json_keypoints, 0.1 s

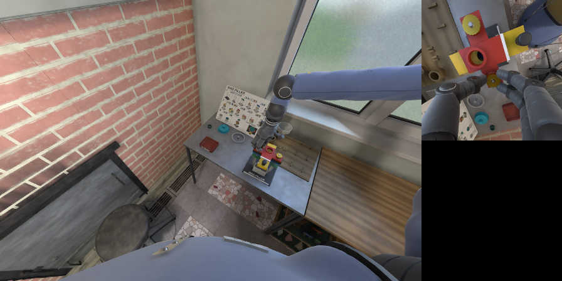R 650 -270 1018, 1 0 -100, -58 81 -1, 18, tips 0 -21 176, 15 19 177, -15 21 177. Base. Head 2 50. Camera 133 -5 1672, 64 3 -77, 4 -100 0
{"arm": {"points": [648.8, -269.9, 1137.8, 660.5, -285.5, 1017.9, 638.6, -254.8, 1017.7], "thumb": [0.0, -20.7, 175.8], "index": [15.2, 18.6, 177.1], "middle": [-15.2, 20.5, 177.4]}, "base": [0.0, 0.0, 0.000], "head": [0.036, 0.873]}

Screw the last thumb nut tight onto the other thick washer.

{"arm": {"points": [648.0, -270.8, 1136.3, 650.7, -281.5, 1016.3, 646.6, -258.9, 1016.4], "thumb": [0.0, -7.8, 170.9], "index": [15.2, 10.2, 174.5], "middle": [-15.2, 8.6, 173.4]}}
